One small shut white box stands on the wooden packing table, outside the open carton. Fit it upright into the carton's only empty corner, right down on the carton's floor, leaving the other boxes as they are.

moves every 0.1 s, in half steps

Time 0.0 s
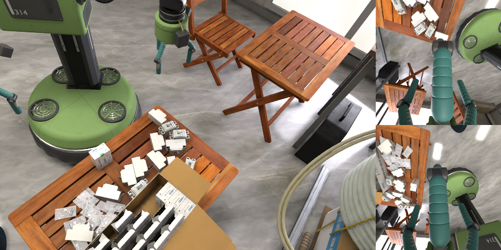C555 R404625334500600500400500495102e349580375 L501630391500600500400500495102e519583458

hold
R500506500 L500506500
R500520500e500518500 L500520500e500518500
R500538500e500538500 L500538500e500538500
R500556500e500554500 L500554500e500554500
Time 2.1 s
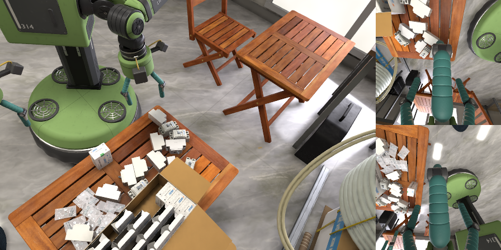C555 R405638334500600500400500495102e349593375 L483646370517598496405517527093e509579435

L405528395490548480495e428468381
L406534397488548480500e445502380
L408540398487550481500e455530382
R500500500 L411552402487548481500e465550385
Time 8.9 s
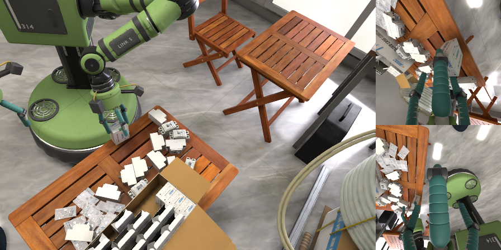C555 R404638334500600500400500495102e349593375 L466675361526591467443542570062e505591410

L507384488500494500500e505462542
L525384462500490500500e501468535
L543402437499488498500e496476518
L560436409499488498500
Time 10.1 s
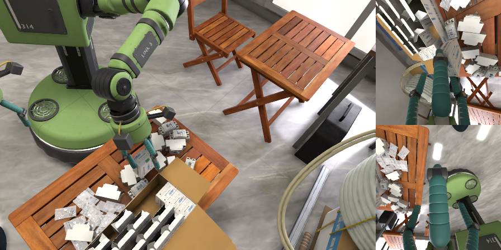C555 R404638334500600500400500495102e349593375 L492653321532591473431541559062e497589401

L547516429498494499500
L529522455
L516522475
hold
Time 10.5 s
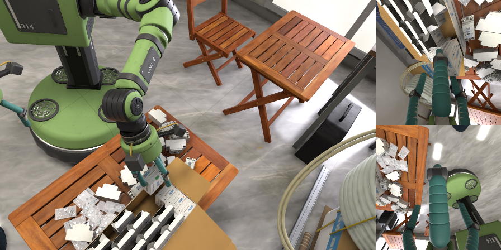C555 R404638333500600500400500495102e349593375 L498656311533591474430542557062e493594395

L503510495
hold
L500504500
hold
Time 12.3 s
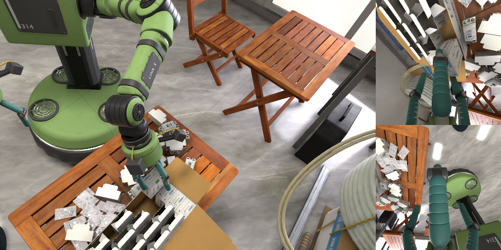C555 R404638334500600500400500495102e349593375 L498660311532591472430542558062e493595394

L500512500
L500510500
hold
hold
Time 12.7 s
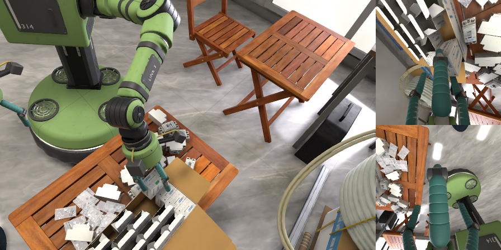C555 R404638334500600500400500495102e349593375 L498661311532591472430542558062e493596394

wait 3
L500506500
L500516500
L500536500
L500554500
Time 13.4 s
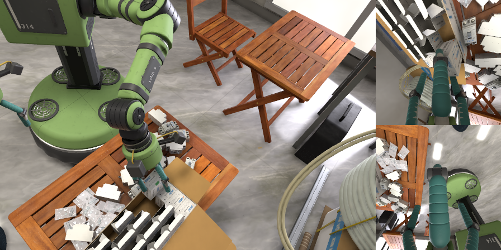C555 R404638334500600500400500495102e349593375 L498663311532591472430542558062e493597394

L501566502
L500568500
L500564500
L500552500
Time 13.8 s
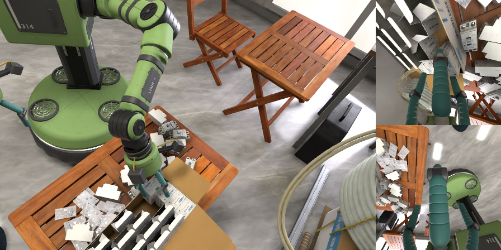C555 R404638334500600500400500495102e349593375 L499674311532591472430542557062e493601392

L500538500
L498524501
L498514501e495500495
hold
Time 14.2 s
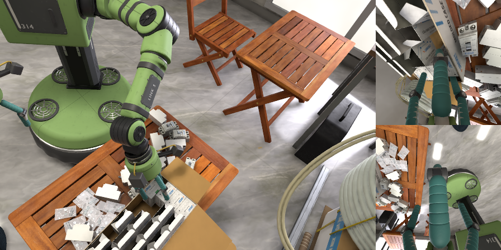C555 R404638334500600500400500495102e349593375 L498679311532591472430542558062e493603391

L500502500
hold
hold
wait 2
L500500500500500500510
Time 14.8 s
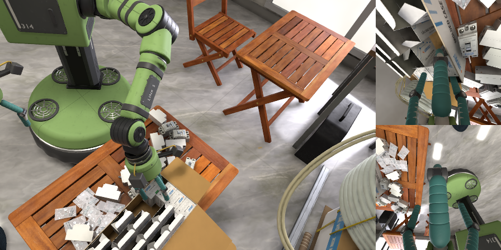C555 R404638334500600500400500495102e349593375 L499679311532591472430542558062e493603391

L500500500500500500506
hold
hold
L500494500
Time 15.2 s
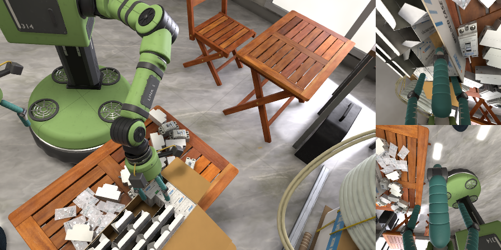C555 R404638334500600500400500495102e349593375 L499679311532591472430542558068e493603391

L500486500
L500476500
L500472500
L493474496495500503500
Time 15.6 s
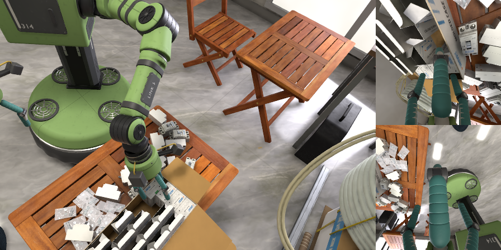C555 R404638334500600500400500495102e349593375 L499676311532591472430542558068e493601391

L479480485483498513500
L463484471473498522500
L450486460468496527500
L450488460471498524460
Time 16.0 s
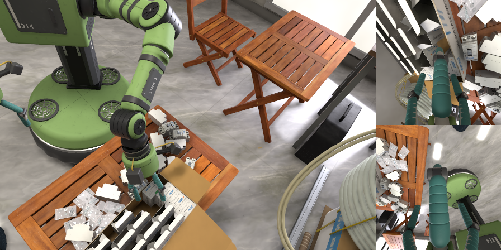C555 R404638334500600500400500495102e349593375 L494673307524590463426542552068e495600393

L463492471481498515460
L481498484490500509460
L492500494497500503460
L497502497498500501465
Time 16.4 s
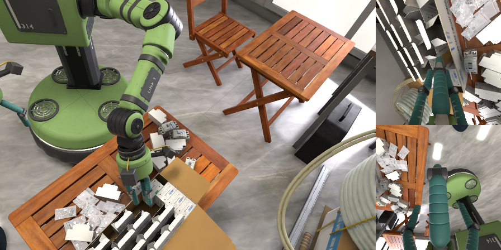C555 R404638334500600500400500495102e349593375 L490672304518588456422541548028e495601394

hold
hold
L500500500
hold
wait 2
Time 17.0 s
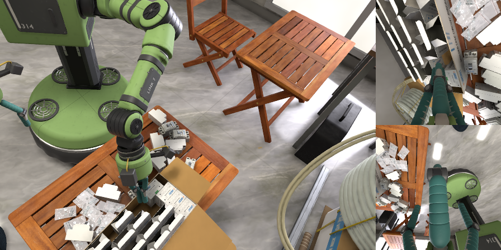C555 R404638334500600500400500495102e349593375 L489673304519587455422541548002e495601393

L500508500
L500518500
L500536500
L500544500
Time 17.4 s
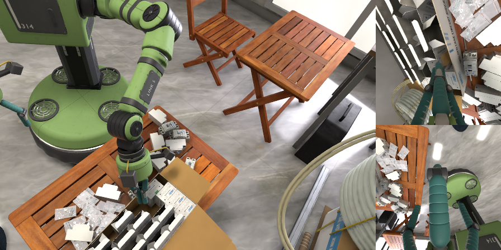C555 R404638334500600500400500495102e349593375 L489676304519587455422541548002e495602393

L499542498e491510490
L500534500e489504491
L502520501e493498496
L503508505e501496504
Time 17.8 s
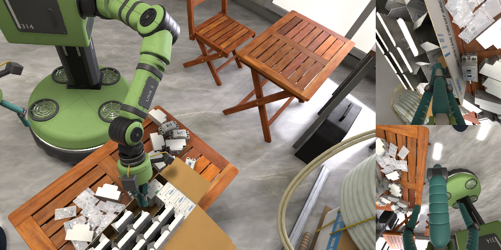C555 R404638334500600500400500495102e349593375 L489681304519587455422541548002e493603391

L507502511e506494507
L510500514
L512502515
L512502515
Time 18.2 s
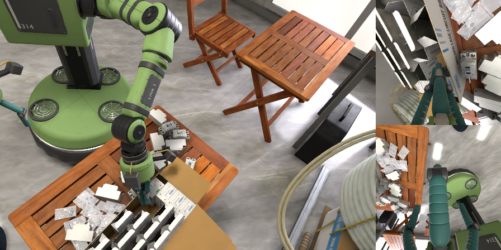C555 R404638334500600500400500495102e349593375 L491681306519587455422541548002e495602393

L512500515
L512500513
L509500510
L506500507
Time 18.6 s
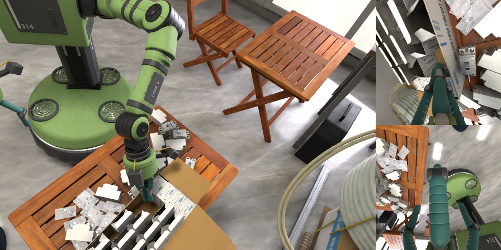C555 R404638334500600500400500495102e349593375 L493681307519587455422541548002e497602395

L503500503
hold
hold
hold
L500494500
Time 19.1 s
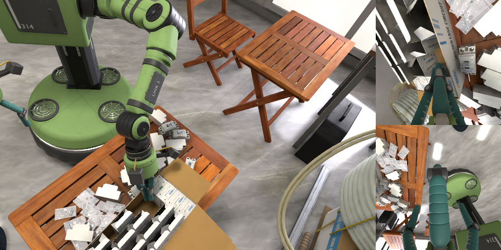C555 R404638334500600500400500495102e349593375 L493681308519587455422541548002e497601395

L498484499
L497464497
L495444497
L495420505
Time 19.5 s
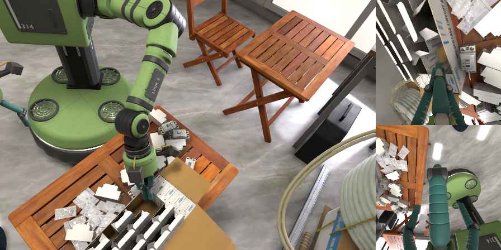C555 R404638334500600500400500495102e349593375 L493678308519587455422541548002e497600396

L495402518500500500540
L492392531500500500540
L489392544500500500540
L487404551502500499540
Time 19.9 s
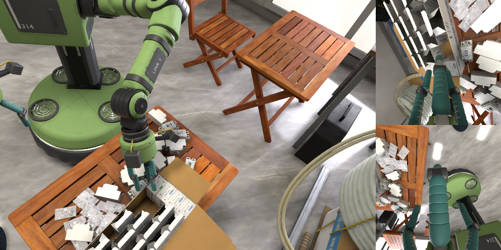C555 R404638334500600500400500495102e349593375 L491661311519587455422541548043e499592402

L487418553502500499529
L489440544
L492462531
L495480518
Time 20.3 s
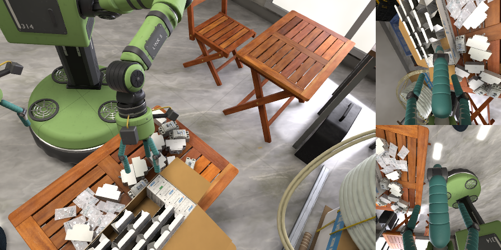C555 R404638334500600500400500495102e349593375 L490650318519587455423541548072e502587409

L496490509
hold
hold
hold
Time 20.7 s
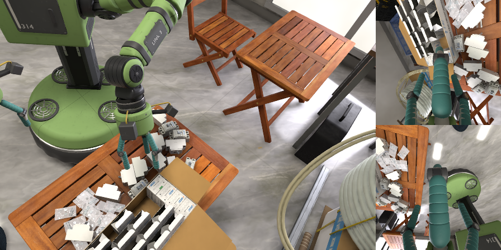C555 R404638334500600500400500495102e349593375 L489649320519587455423541548072e502586410

hold
hold
hold
hold
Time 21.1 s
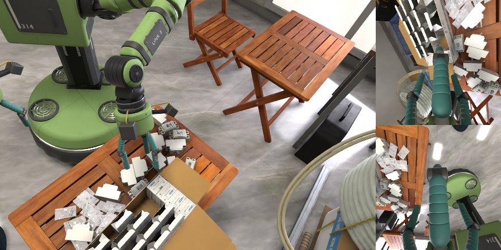C555 R404638334500600500400500495102e349593375 L489649320519588455423541548072e502586410

hold
hold
hold
hold
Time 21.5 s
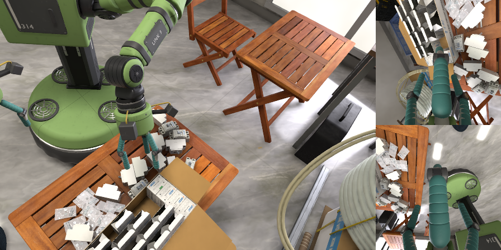C555 R404638334500600500400500495102e349593375 L489649320519588455423541548072e502586410

done
